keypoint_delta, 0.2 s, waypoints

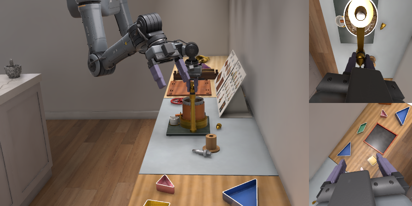R 48 282 1108, 34 84 -42, -78 0 -63, 94. L 170 503 1772, 0 100 0, 95 0 -30, 27. Base. Camera 758, -2 30 95, 100 5 0

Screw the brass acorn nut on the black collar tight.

R500500500 L500500499469500502530499502 B500500500
